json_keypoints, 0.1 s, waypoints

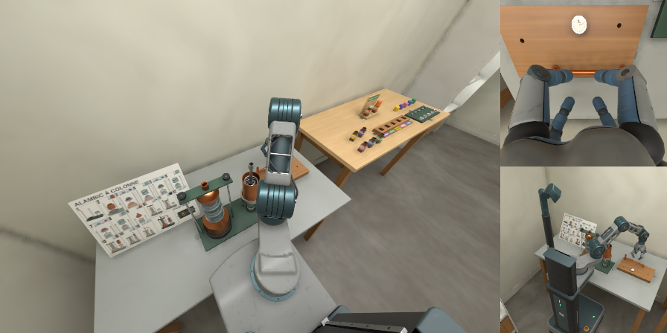R 545 -356 138, 0 0 -100, 71 70 0, 58, tips 0 -38 157, 38 0 157, 0 39 157, -39 0 157. Base. Camera 7 123 837, 57 -34 -75, -51 -86 0
{"arm": {"points": [544.6, -356.2, 258.1, 517.1, -383.5, 138.0, 572.8, -329.1, 138.1], "thumb": [0.0, -38.3, 157.2], "index": [38.4, 0.0, 157.5], "middle": [0.0, 38.6, 157.3], "ring": [-38.7, 0.0, 157.2]}, "base": [0.0, 0.0, 0.000]}

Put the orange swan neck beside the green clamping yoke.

{"arm": {"points": [544.3, -353.6, 248.9, 518.9, -377.9, 128.7, 570.7, -327.7, 129.2], "thumb": [0.0, -34.3, 157.2], "index": [33.4, 0.0, 157.5], "middle": [0.0, 33.6, 157.3], "ring": [-34.7, 0.0, 157.2]}, "base": [0.2, 0.0, 0.001]}
